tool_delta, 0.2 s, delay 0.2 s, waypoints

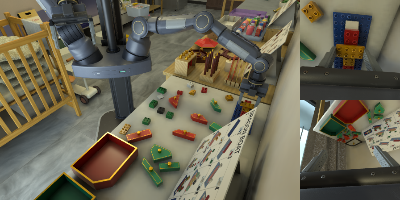R -263 255 641, 17 77 -61, 96 0 27, 110. L 461 631 734, 0 100 0, 87 0 -50, 63. Base. Camera 692, -2 63 78, 100 3 0

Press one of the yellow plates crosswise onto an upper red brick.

R499501501500501500500 L500500509500500500490 B500500500
